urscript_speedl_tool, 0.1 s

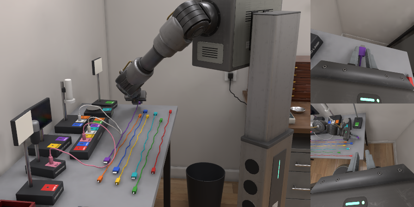R 170 278 1930, -71 71 -6, -8 0 100, 20. L -101 581 1848, 12 57 81, 99 -1 -13, 20. Base. Camera 625, 0 31 95, 100 2 0

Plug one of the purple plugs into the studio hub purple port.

speedl(in_tool([0.000, 0.000, 0.000, 0.00, 0.00, 0.00]), a=5) # right
rq_move(209) # right
speedl(in_tool([0.145, -0.011, -0.198, 0.01, 0.21, -1.06]), a=5) # left
rq_move(255) # left
set_base([0.000, 0.000, 0.00])
